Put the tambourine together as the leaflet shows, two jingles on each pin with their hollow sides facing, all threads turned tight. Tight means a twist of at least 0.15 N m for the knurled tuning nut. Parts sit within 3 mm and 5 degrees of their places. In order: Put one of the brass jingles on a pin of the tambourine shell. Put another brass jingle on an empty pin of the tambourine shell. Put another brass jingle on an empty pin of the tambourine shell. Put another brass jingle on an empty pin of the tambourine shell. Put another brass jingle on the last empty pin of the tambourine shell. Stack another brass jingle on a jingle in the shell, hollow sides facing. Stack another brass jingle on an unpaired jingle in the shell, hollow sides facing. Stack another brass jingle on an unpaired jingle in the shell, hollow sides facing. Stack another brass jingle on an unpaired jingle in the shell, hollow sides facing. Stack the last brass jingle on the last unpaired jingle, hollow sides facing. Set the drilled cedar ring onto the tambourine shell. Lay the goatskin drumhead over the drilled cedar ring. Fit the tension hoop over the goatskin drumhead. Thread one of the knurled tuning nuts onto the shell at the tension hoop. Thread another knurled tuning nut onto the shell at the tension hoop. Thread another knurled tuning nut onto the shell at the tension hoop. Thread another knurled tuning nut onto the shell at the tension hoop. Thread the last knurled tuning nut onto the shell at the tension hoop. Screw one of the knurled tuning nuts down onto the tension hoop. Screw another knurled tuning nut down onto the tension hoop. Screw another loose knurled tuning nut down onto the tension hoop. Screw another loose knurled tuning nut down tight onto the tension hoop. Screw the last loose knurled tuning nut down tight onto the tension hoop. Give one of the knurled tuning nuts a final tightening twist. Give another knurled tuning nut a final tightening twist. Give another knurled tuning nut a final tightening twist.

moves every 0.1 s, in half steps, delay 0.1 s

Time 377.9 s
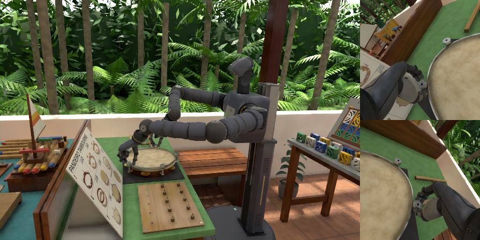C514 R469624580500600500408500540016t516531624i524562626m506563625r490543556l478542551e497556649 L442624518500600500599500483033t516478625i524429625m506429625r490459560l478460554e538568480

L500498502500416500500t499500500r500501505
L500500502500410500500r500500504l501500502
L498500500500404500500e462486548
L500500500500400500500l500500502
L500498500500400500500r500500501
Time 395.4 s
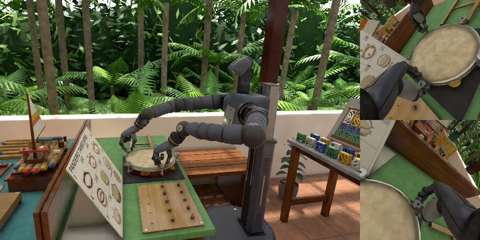C514 R432624559500600499400500492017t514531624i524563625m506562624r490540559l479539554e498574632 L483624514501600499594499466016t517468624i523438624m506437625r490459558l479460553e570565459

R500498500500558500500l500501499 L498500500502576500500
R500498500500548498500r499501499l500501499 L498500500502576500500
R500500500502536498500t503512496i499492498m500495498 L500498502500582500500r499499499l500499500e457514516
Rt503514496m500494498r500501499l500501499 L500500502500594500500
R500500500500504500500t503513496m500495498r500502499l500501499 L498500502500602500500e426510537
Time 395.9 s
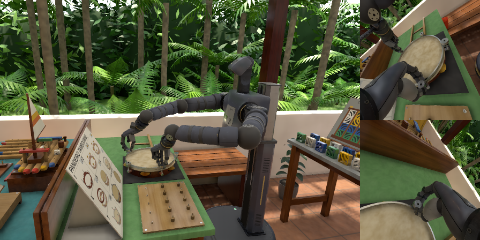C514 R432624559500600500409500540016t514531624i524563625m506561624r490542557l478541552e504573615 L483624513500600500549500413016t516468624i523438624m506437625r490458556l478459551e565568462

Rt503514495m500494497 L500498504500604498500
Rt503515495i498491497 L500498504500604498500
Rt503513496i499493497m500495498 L500500504500606498500e417502564
Rt503511497i499494498m499496499 L500498504500596498500
Rt504513496i499493498m499495498 L500498504500576498500
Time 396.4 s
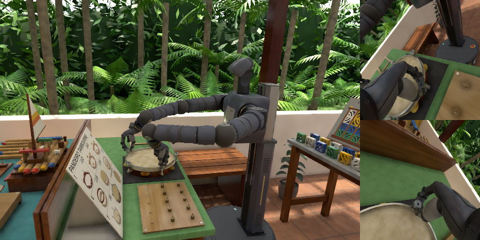C514 R432624559500600500409500542016t514531624i524563625m506561624r490543556l478542551e504573614 L483624513499600500456500410016t517468624i523438624m506437625r489458556l478458551e544570475

Rt503510497i499494498m500496498 L500498504498552500500
L502498504498526500500
hold
hold
hold
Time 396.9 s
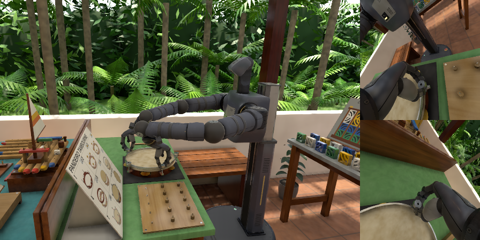C514 R432624559500600500409500542017t515531624i524563625m506562624r490543556l478542551e504573614 L483624514500600501424500435016t517468624i523438624m506437625r489458556l478458551e536570482

R500498500500498500500t501506499i499496499m500498499 L500498502498496500500t499492498i500503500m500504499
R500498500500492500500t500501500i500499500m500499500 L500498502498492500500t500499500i500501500m500501500
R502498500500482500500t500499500i500501500m500501500 L500498502500482498500t500501500i500499500m500499500e506492492
R502500500500470500500t500498500i500503500m500503500 L500500502500470498500t500502500i500497500m500497500
R500500500500450500500t500496500i500503500m500504500e477500563 L500500502498450500500t500503500i500496500m500496500
R500500500500430498500t500494500i500505500m500506500r500499502l500499501 L502500500498430500500t499506500i500494500m500495500r500501502l500501501
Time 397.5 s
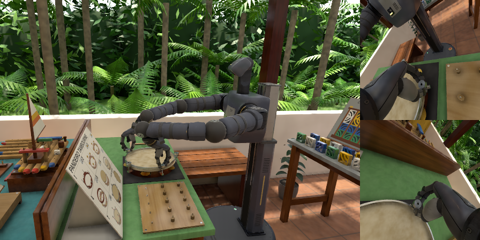C514 R432624559500600500404500530020t515529624i524566625m506563624r490543556l478542551e502573619 L483624514501600500434501425020t517471624i524436625m507435625r489458556l478458551e538569480

R500498502500418500500m500506501r500498504l500499504 L502500498500414500500t499506500i500495500m500496500r500501504l501502503
R500500502498412500500t500496500r500497505l500499503e484506575 L502500498500404502500t499504500m500497500l501502506e579498444
R500500502498412500500r500499506l501499505 L502498500500402502500t499502500i500498500r500501506l500500504
R500500502500414500500i499501500 L502498500502404502500l500500502
R500500500500418500500r500501503l500500503e499514514 L500500500502408500500r500501505l500500502e566486463
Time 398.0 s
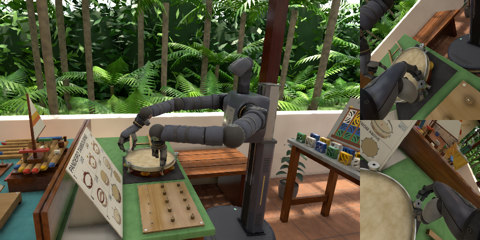C514 R432624559500600500410500456033t514523624i524571625m507571625r490540561l478540555e497575638 L483624514500600499507499400033t516477624i524430625m507429625r490459561l478460556e555569466

R498500502498422500500r500500502l500500502 L500500500500414500500r500500502
R498500502498432500500 L500500500500418502500r500500502
R500502502500446500500r500499501 L500500500500424502500l501500501
R500500500500456500500r500499501l501500501 L502498500502428500500
R500500500500472500500 L502498500502428500500
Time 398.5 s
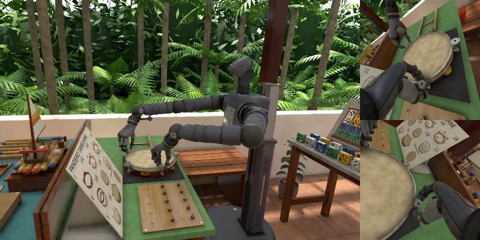C514 R432624559501600500456500410034t514522624i523571625m507571625r490541565l478540558e498578636 L483624514500600499577500436034t516478624i524429625m507429625r490460566l478460558e570565460

Rl500499501 L500500500500428500500l500501501e502506498
R500498500500498502500 L498500502500426500500
L498500502500418500500
L498498500500408500500
Rl501500500 L498500500500402500500
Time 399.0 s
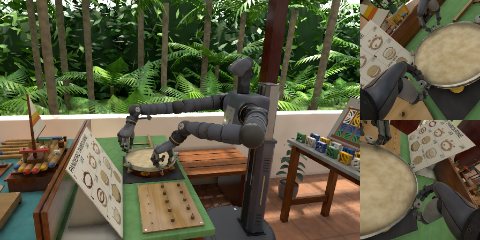C514 R432624559500600500468500405034t514522624i523571625m507571625r490540566l478539560e499578633 L483624514500600500600500500034t515478624i524429625m507429625r490460566l478461560e568566460

L498500500498402500500
L500500500498414500500e428496541
L500500502498432500500
L500500500500460498500
L502500500500486498500
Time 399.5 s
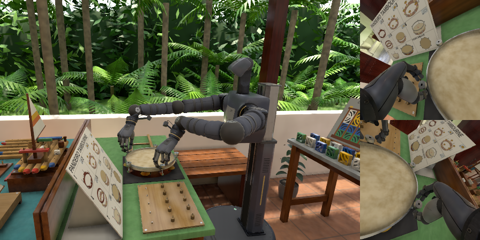C514 R432624559500600500468500405034t514522624i523571625m507571625r490540566l479539560e499578633 L483624514499600500569501573034t515478624i524429625m507429625r490460566l478461560e551566469

R502500500
hold
hold
hold
hold
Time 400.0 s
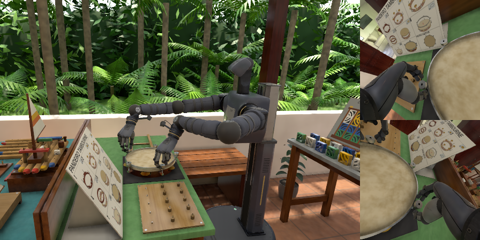C514 R433624559500600500468500405034t514522624i523571625m507571625r490540566l479539560e499578633 L483624514500600500564500577034t515478624i524429625m507429625r490460566l478461560e550566470

L500500500
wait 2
R498500498t501506500i500493500m500493500 Lt500494500i500506500m500507500
R496498496500502500500t501511500i500488500m500489500 L500500500500502500500t500488500i500511500m500512500
R496498498500510500500t500511500i500492500m500495500 L500500500500512500500t500492500i500508500m500507500
R498500500500524500500t500503500i500494500m500495500 L502500500500524500500t500496499i500501500m500501499r500500499
R500500500500544500500t500503499i500498499m500498499e490492536 L500500500500544500500t500490497i499501499m499503498r500500497l501499498
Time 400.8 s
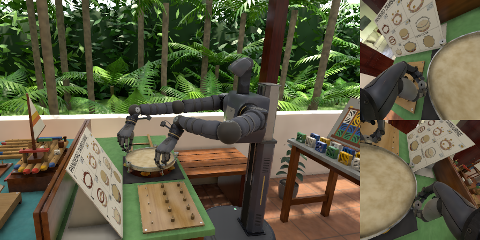C514 R432624559500600500465500406019t515529625i524563626m507563626r490540566l479539560e499578632 L483624514500600500567500574019t516471625i524438625m507437626r490460566l478461560e550566470

R500500500500562500500t501509497i499495498m499495498r500501498l500500498 L500502500500562500500t500484495i499505498m499507497
R500502500500572500500t502515495i499493497m499494497r500500497e497494526 L500500498500574500500t500486495r500500497l501499497
R500500500500576500500t503516495r500500497l501500497e500506502 L500500498500582500500t500484495i499506498m500508497r500500497
R500498498500576500500i499492497m500494497r500500497 L500500498502584500500r500500497l500500498
R500498498500574500500r500500497l501501497 L500498498502582500500t499485495r500500497l500500498
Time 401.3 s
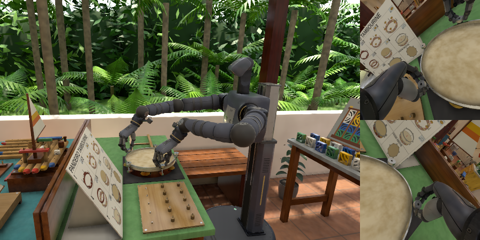C514 R432624559500600500420500440017t514530624i524562625m506561625r490540563l479539557e497577639 L483624514501600499597500525016t517469624i523438625m506437625r490460562l479460556e563566462

R500498498500572500500r500500497 L500500498502582500500r500500497l500500498
R500498498500570500500i498493498r500500497l500500498 L500500498502578502500
R500498498500568500500r500501497l500500498 L498498498502574502500t498485495r500499497l500499498
R500498498500564500500 L498498500500574500500
R500498500500556500500 L498500500500576500500
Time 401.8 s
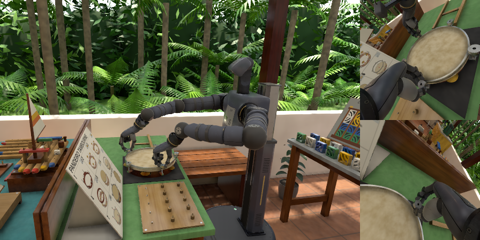C514 R432624559500600500400500502017t514530624i524562625m506561625r490540559l479540553e499575628 L483624514500600500588500453016t517468624i523438624m506437625r490460558l478460553e571567459

R500498500500546498500r499501498l500501499 L500498500502578500500r500499499l500499498
R500498500500532498500 L500498500502584500500e453496518
R500498500500516500500 L498500502500594500500
Ri499492497r500502499l500501499 L498498502500602500500t498486496r500498499
L500498504500604500500e418508548
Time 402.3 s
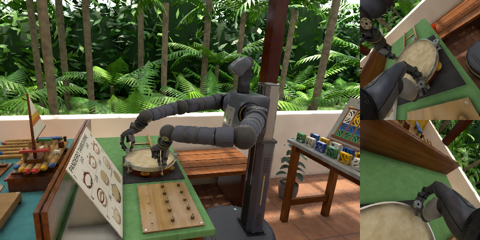C514 R432624559500600499407500537017t515530624i524562625m506561625r490541556l478541552e504574615 L483624513500600500530500405016t516469624i523438624m506437625r490458556l478458551e561568464

L500498504500604500500
L500498504500604498500
L500498504500594498500e427498563
L502498504498574500500
L502498504498548500500
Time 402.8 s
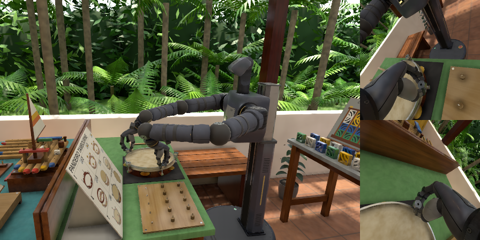C514 R432624559500600500407500537017t515530624i524562625m506561625r490543556l478542551e504574615 L483624513500600501440501420016t515469624i523438624m506438625r490457556l478458551e540570478

L502498502498522498500
hold
hold
hold
hold
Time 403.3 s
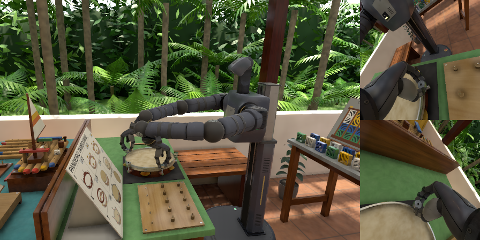C514 R432624559500600500407500537017t515530624i524562625m506561625r490543556l478542551e504574615 L483624514501600500424500434016t515469624i523438624m506437625r490457556l478458551e536570482

L502498502
R504496500
L502496502
R502496500
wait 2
R502496500500496500500t502507498i499495499m500497499 L502498502500498502500t499492498i500502500m500504499
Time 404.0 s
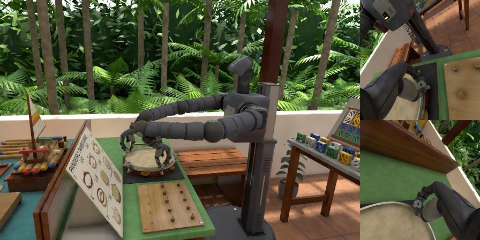C514 R432624559500600500407500537017t515531624i524563625m506562625r490543556l478542551e504574615 L483624514501600500424500434016t515469624i523438624m506437625r490457556l478458551e536570482

R502496500500492500500t501500500i500499500m500499500 L502498502500494502500t500501500i500501500m500501500
R502496500500484500500t500498500i500501500m500501500 L502498502500484500500t500501500i500499500m500499500
R502498500500470500500t500497500i500502500m500503500e484500539 L500498502500470500500t500502500i500497500m500497500
R502500500500448500500t500496500i500503500m500504500 L500498500500448500500t500503500i500496500m500496500e534498468
R500500502500430500500t500495500i500506499m500507499r500499502l500499501 L500500498500430500500t500506500i500493500m500494500r500501502l500501501
